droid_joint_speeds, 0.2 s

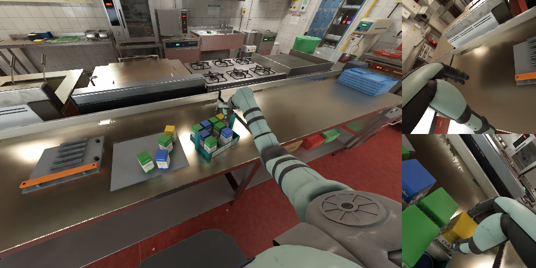R joints 44 34 6 68 66 -91 8, 623 -377 100, 2 -1 -100, 97 26 2, 39, tips 13 18 106, 21 69 107, 2 69 109. L joints 130 113 -113 111 -133 95 -148, 420 504 335, 0 0 -100, -77 -64 0, 81, tips 13 10 103, 18 -89 104, 3 -90 105. Torso joints 296. Base. Head -22 41. Camera 109 -31 568, 65 -28 -71, -37 -93 3

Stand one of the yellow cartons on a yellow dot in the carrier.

[0.00, 0.00, 0.00, 0.00, 0.00, 0.00, 0.00, 0.41, -0.015, -0.114, 0.006, 0.004, 0.050, 0.003, 0.002, 0.051, 0.004, 0.00, 0.00, 0.00, 0.00, 0.00, 0.00, 0.00, 0.00, 0.000, 0.000, 0.000, 0.000, 0.000, 0.000, 0.000, 0.000, 0.000, 0.000, 0.000, 0.000, 0.00, 0.00, 0.00]
